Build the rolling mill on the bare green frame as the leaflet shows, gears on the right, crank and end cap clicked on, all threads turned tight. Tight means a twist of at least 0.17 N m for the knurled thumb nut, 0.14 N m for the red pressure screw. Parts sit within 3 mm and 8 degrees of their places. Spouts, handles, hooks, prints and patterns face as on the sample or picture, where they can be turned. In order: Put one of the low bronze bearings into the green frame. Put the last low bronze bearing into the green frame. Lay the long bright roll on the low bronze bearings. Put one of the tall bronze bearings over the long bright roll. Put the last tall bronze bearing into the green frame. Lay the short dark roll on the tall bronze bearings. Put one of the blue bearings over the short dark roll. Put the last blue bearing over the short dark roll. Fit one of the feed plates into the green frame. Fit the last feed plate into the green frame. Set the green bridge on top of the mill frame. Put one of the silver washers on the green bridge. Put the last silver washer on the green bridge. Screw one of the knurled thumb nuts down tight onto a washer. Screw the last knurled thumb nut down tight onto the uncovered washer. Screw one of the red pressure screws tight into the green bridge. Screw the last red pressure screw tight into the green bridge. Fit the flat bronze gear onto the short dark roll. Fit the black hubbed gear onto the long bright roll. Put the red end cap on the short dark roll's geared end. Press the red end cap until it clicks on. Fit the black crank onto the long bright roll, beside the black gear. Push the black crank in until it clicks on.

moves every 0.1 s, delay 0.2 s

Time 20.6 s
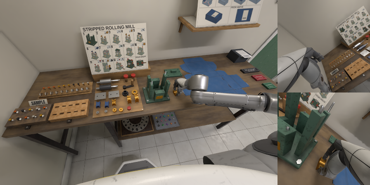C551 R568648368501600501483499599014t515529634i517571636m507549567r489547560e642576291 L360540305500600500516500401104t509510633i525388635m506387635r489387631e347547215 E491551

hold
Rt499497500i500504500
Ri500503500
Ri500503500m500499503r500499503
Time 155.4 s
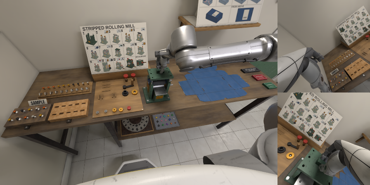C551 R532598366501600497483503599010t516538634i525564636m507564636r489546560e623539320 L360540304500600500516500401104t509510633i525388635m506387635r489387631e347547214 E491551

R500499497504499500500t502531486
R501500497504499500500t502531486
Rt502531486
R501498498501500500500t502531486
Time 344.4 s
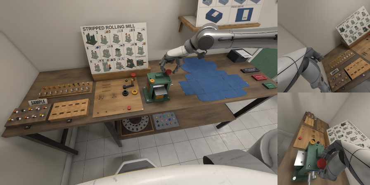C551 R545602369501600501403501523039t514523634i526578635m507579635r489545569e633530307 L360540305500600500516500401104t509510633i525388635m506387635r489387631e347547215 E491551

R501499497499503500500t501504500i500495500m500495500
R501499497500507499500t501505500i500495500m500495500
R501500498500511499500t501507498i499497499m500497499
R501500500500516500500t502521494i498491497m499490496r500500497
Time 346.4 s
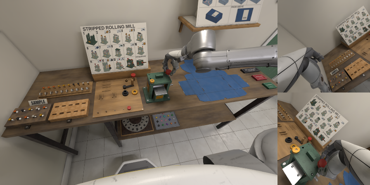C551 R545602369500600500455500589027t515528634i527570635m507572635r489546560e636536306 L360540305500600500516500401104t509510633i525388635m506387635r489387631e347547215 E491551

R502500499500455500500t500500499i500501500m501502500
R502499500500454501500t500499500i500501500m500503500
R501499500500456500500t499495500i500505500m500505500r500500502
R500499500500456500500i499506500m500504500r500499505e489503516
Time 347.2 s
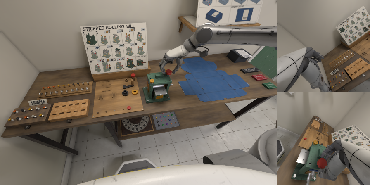C551 R545602369501600501400501509036t514525634i526578635m507577635r489543569e632532309 L360540305500600500516500401104t509510633i525388635m506387635r489387631e347547215 E491551

R500498498500507500500t500499500m500496500
R501500499500512500500m500496500
R501500499500516500500t501513497i499494499m499495498r500500499
R501500499500519500500t503527491i498487497m499489495r500500497
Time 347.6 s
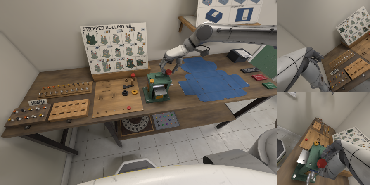C551 R545601369500600500401500512033t515527634i526579635m507573635r489544571e632533310 L360540305500600500516500401104t509510633i525388635m506387635r489387631e347547215 E491551

R501499499500520500500t504538485i498482496m499483492
R500499498500520500500t505541481i498483495m499480491r500500497
R499499498501520500500t505542480i498482495m499480491r500500497
R498499497501520500500t505541480i497481494r500500497
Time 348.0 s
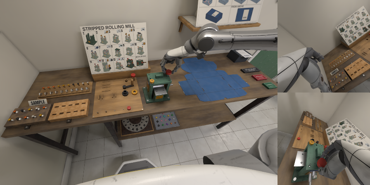C551 R545602369500600500407500538024t515531633i526573634m506570634r489544569e634531306 L360540305500600500516500401104t509510633i525388635m506387635r489387631e347547215 E491551

R498499496500520500500t505541480m500483492r500500497
R498499496500521500500t504540481m500485493r500501497
R497499496500521500500t504537483i496482494m501487494r500501497
R496499496500521501500t503535485i497483495m501488495r500501497
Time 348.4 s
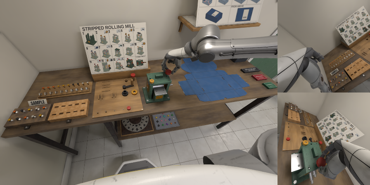C551 R545602369501600500421501561022t516532633i527573635m505567633r489544565e635532304 L360540305500600500516500401104t509510633i525388635m506387635r489387631e347547215 E491551

R496499496500520501500t502532486i497484495m501490495
R495498496501520500500t502530487i498485495m500492496r500501498e497505506
R495498496501520500500t503529489i498488497m499491496
R494498496501515500500t503529489r500501499
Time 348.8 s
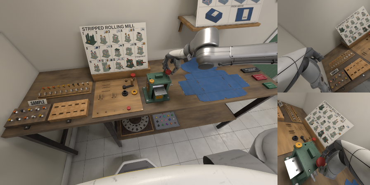C551 R546602369500600500441500580021t516532633i526574635m507566633r489545561e636534303 L360539305500600500516500401104t509510633i525388635m506387635r489387631e346547215 E491551

Rt503529489
Rt502526490i498489497m500498499
Rt502522492i498490497m500501500
R498499499500500500500t501520493i498491498
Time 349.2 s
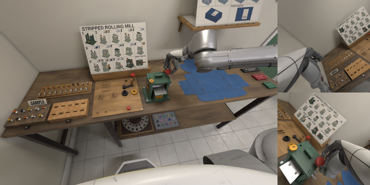C551 R546602370500600501455499589017t516534633i526574635m506560631r489546560e635535305 L360539305500600500516500401104t509510633i525388635m506387635r489387631e346547215 E491551

Rt501520493
Rt501520493
Rt501519493m500501500
Rt501520493
R500499499t501519493
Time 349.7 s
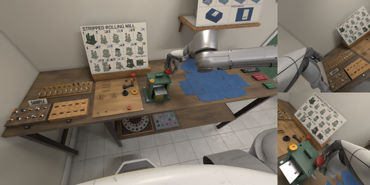C551 R548602370501600501455499589018t516534633i526575635m506561631r489546560e636535304 L360539305500600500516500401104t509510633i525388635m506387635r489387631e347547215 E491551

Rt501519493
R499499499t502523493i498486497m500495500
Rt502522493
R500499499t502522493
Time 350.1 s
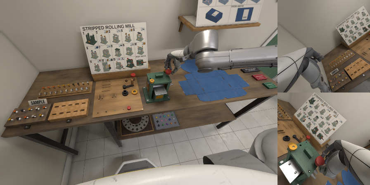C551 R548602370500600501455499589017t516535632i526575635m506562631r489546560e637535304 L360539305500600500516500401104t509510633i525388635m506387635r489387631e347547215 E491551

Rt502522492i498485496m500499500
Rt502524491i498482495m500498499
Rt502524491
Rt502523492i498483496m500498500
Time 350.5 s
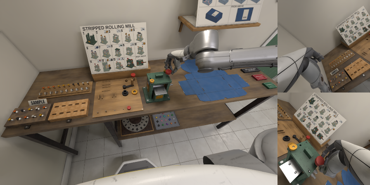C551 R548601370500600501455499589014t516536633i526576635m506558631r489546560e637535304 L360539305500600500516500401104t509510633i525388635m506387635r489387631e347547215 E491551

R496499498t501511497i499492499m500500501
R491499497499500500500t500499500i499500500m500501500
R489499497i499500500m500502500
Rt500501499i500501499m500503500
Rt500502499i500502500m500504501
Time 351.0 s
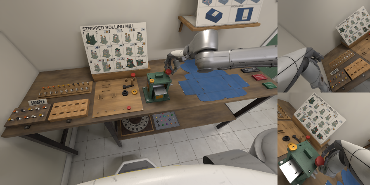C551 R547601370501600501455500589015t516534634i526576636m506556631r489546560e636535304 L360539305500600500516500401104t509510633i525388635m506387635r489387631e347547215 E491551

R492498496t500501499i500502500m500505501
Rt500497499i500505500m501512502r500499501
Rt499491500i500507500m501524505r500498505
Rt498490500i500505500m502529506r500497507
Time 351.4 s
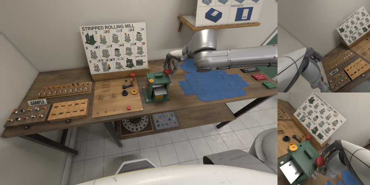C551 R546602369500600500456500590019t515532634i526578636m505556629r489546560e635535305 L360539305500600500516500401104t509510633i525388635m506387635r489387631e346547215 E491551

Rt499494501i500501500m503524504r500498507
Rt500499501i500498500m501505502r500500506
Ri500497500m500495501
Rm499492500
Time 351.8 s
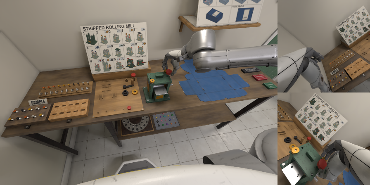C551 R545601369500600500455500589046t514522634i526584636m507585635r489543567e636536306 L360540305500600500516500401104t509510633i525388635m506387635r489387631e348547215 E491551

Ri500497500r500500501
hold
Ri500499500
R501494499i500499500m500499500
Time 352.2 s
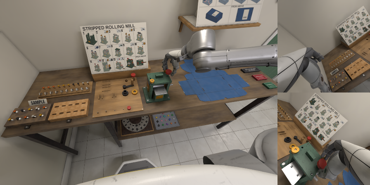C551 R545601369500600500455500589041t514523634i526580636m507579636r489544571e635536306 L360539305500600500516500401104t509510633i525388635m506387635r489387631e347547215 E491551

R501486499
R500474500500499500500
R498462501500498500500
R491468504500493500500
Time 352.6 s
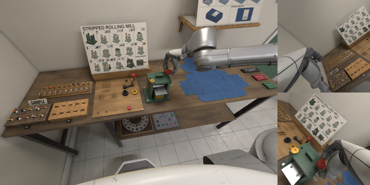C551 R545599369500600500455500589039t514523634i526579635m507578636r489544571e636534305 L360539305500600500516500401104t509510633i525388635m506387635r489387631e347547215 E491551

R481486510500487500500
R474506514500482500500
R472517516500481500500
R473522516500481501500e479512526
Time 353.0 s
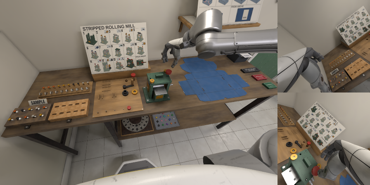C551 R541588371500600500446500584039t514523634i526578635m507578636r489544571e633530308 L360539305500600500516500401104t509510633i525388635m506387635r489387631e347547216 E491551

R473523515501481501500e478511525
R473522515501481501500
R473523515501481500500
R473522515500481500500
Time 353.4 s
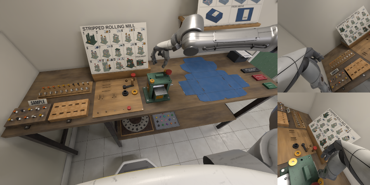C551 R530596378500600500426500567039t514523634i526578635m507578636r489544571e625534317 L360540305500600500516500401104t509510633i525388635m506387635r489387631e347547215 E491551

R473523515500480500500
R473522515501480501500
R473522515501481501500
R474523516501481500500
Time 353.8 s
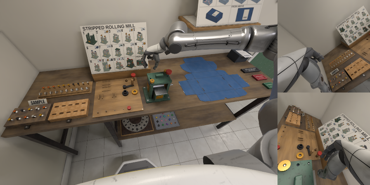C551 R518606384501600499410501544039t514523634i526578635m507578636r489544571e614539328 L360539305500600500516500401104t509510633i525388635m506387635r489387631e347547215 E491551

R473523516501481500500
R473522516501481500500
R473522515500481500500
R474522514500481500500
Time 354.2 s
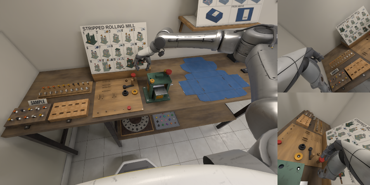C551 R507616391500600500402500518039t514523634i526578635m507578636r489544571e600547336 L360539305500600500516500401104t509510633i525388635m506387635r489387631e347547215 E491551

R476520513501482500500
R482517510501486500500
R489514506501491500500
R495509502501496500500
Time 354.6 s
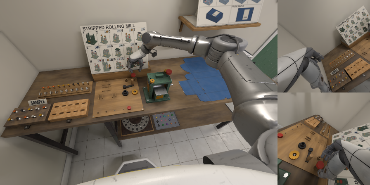C551 R496625397500600499400500491039t514523634i526578635m507578636r489544571e581558342 L360539304500600500516500401104t509510633i525388635m506387635r489387631e348547215 E491551

R499503500
hold
hold
hold
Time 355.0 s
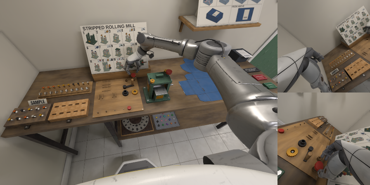C551 R492629399500600500401500483039t514523634i526578635m507578636r489544571e574562343 L360539304500600500516500401104t509510633i525388635m506387635r489387631e348547215 E491551

hold
R501504500
R501509500
R501511499e492505501
R501510499
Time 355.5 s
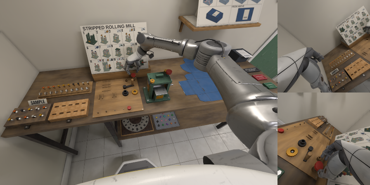C551 R492630400500600500401500483039t514523634i526578635m507578636r489544571e574562343 L360539304500600500516500401104t509510633i525388635m506387635r489387631e348547215 E491551

R502508499
R502507498
hold
R501501499
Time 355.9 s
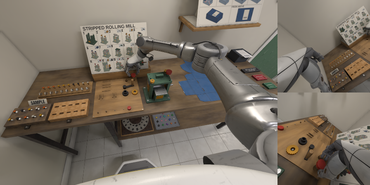C551 R492635400500600500401500483039t514523634i526578635m507578636r489544571e572564343 L360540304500600500516500401104t509510633i525388635m506387635r489387631e348547215 E491551

hold
Rt501504500i500496500m500496500
Rt501505500i500495500m500495500
Rt501505500i500494500m500494500
Rt501505500i500494500m500494500
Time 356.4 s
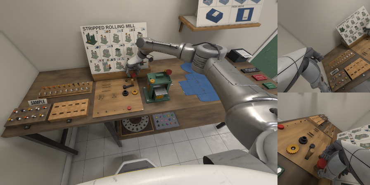C551 R492636400500600500401500483037t514524634i526577636m507577636r489544571e572565343 L360540304500600500516500401104t509510633i525388635m506387635r489387631e348547215 E491551

Rt500500499i500494500m500494500
Rt500503499i499498499m500499499
Rt501510498i499497499m500498498r500500499
Rt502516497i499496499m500496498r500500497
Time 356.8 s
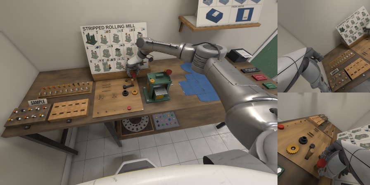C551 R492636400500600500401500483028t515526635i526571636m507571636r489544571e572565343 L360540304500600500516500401104t509510633i525388635m506387635r489387631e348547215 E491551

Rt501516496i499493498m500494498
Rt501515497i499492498m500493498r500500497
Rt501514496i499491497m499492497r500500497
Rt501514497r500500497
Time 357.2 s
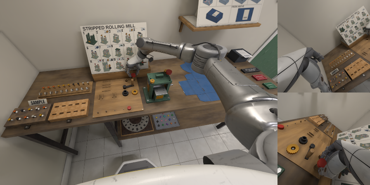C551 R492636400500600500401500483026t515529634i526572636m507571635r489544569e572565343 L360540304500600500516500401104t509510633i525388635m506387635r489387631e348547215 E491551

Rt501515496r500500497
R501495499t501515496i498492498r500501497
R501487498t501515496m500494498r500501497
R502479498t501515496r500501497
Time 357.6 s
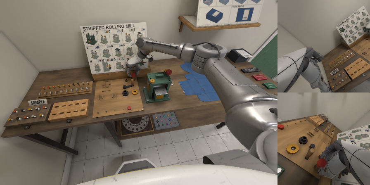C551 R492636400500600500401500483026t515529634i526571635m506570635r489544565e572565343 L360540304500600500516500401104t509510633i525388635m506387635r489387631e348547215 E491551

R503474498500499500500t501515496i499492498r500501498
R505473494500494501500t501515496
R509474488500488501500t501515496r500502499
R514476483500484500500t501515496e507488500
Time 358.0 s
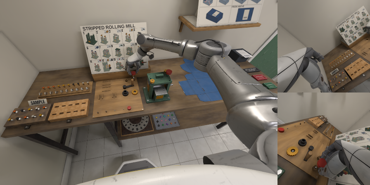C551 R493629399501600500402501483026t515529634i526572635m506571635r489545561e574561343 L360540304500600500516500401104t509510633i525388635m506387635r489387631e348547215 E491551

R515475480500482500500t500515496e506485501
R516473480499480500500t500515496
R516473479499480500500t500515496
R517474479499480499500t500515496
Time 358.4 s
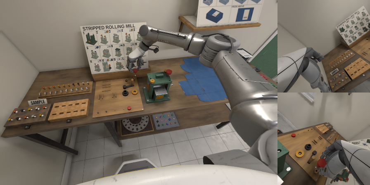C551 R497619394500600501407500463026t515529634i526572635m506571635r489547560e579556343 L360539304500600500516500401104t509510633i525388635m506387635r489387631e348547215 E491551

R517474479500480499500t500515496
R516473480500479500500t500515496
R516474479499479500500t500515496
R516474479499480500500t500515496
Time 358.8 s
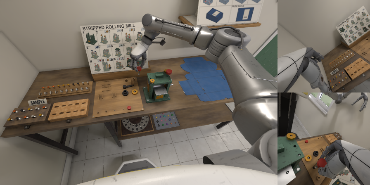C551 R503609386500600501421501439026t515529634i526572635m506571635r489547560e582551342 L360539304500600500516500401104t509510633i525388635m506387635r489387631e348547215 E491551

R517474479499480499500t500515496e502486499
R517473479499480499500t500515496e501485500
R516474479499480499500t500515496e501485499
R516476480499480500500t500515496
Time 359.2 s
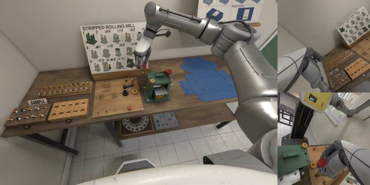C551 R509598378500600501441501419026t515529634i526572635m506571635r489547560e585546342 L360539304500600500516500401104t509510633i525388635m506387635r489387631e348547215 E491551

R517479480499480500500t500515496
R516489480500481500500t499515496
R515504481500482499500t499515496
R511515486499487499500t499515496
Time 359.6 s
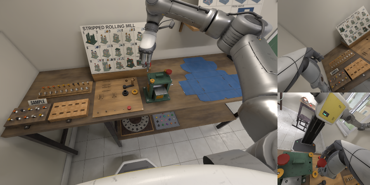C551 R515589370499600501466501406026t515529634i526572635m506571635r489547560e588541341 L360539304500600500516500401104t509510633i525388635m506387635r489387631e348547215 E491551

R506518493499493500500t499515496
R502514497t499515496
R501507499t499515496
Rt499515496
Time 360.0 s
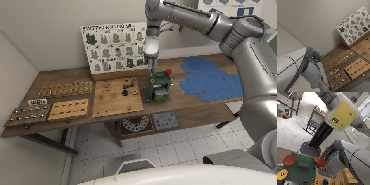C551 R519593365500600501484501401026t515529634i526572635m506571635r489547560e590544340 L360539305500600500516500401104t509510633i525388635m506387635r489387631e348547215 E491551

Rt499515496
Rt499515496
R501501499500500499500t499515496
R501505499499500498500t499515496
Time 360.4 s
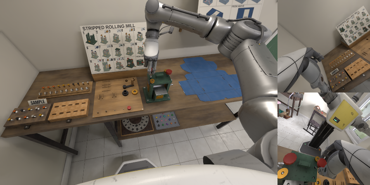C551 R520595364500600501484501401026t515529634i526572635m506571635r489547560e590545340 L360539304500600500516500401104t509510633i525388635m506387635r489387631e348547215 E491551

R501508499t499515496
R501508499t499515496
R501507499t498515496e497502502
R501507499t498515496e497501502
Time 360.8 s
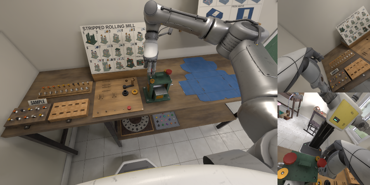C551 R519597364501600500484500401026t515529634i526572635m506571635r489547560e589546341 L360539305500600500516500401104t509510633i525388635m506387635r489387631e348547215 E491551

R501505499t498515496
Rt498515496
R502500499t498515496
Rt498515496
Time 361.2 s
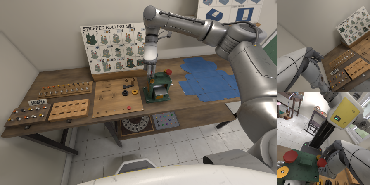C551 R519601364502600500484500401026t515529634i526572635m506571635r489547560e589547341 L360540304500600500516500401104t509510633i525388635m506387635r489387631e348547215 E491551

Rt498515496
R502499499500504501500t499521494i498488497m500491497
R502499498501510501500t499523493m500490497
R503499498501524501500t499523493i498487497
R502499498501541501500t499523492m500490496
